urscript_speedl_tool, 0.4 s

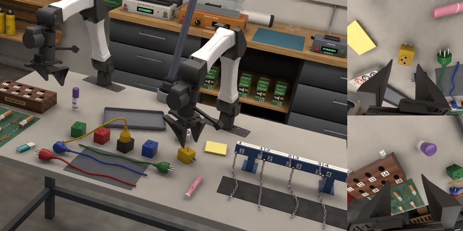R -366 697 1579, 0 100 -10, 86 -5 -50, 75. L 150 742 1306, -3 99 10, -74 5 -67, 58. Camera 819, 6 45 89, 99 -13 0

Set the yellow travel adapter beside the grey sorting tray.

speedl(in_tool([0.000, 0.000, 0.000, 0.00, 0.00, 0.00]), a=5) # right
rq_move(0) # right
speedl(in_tool([-0.006, -0.008, 0.046, -0.01, -0.02, 0.01]), a=5) # left
rq_move(58) # left
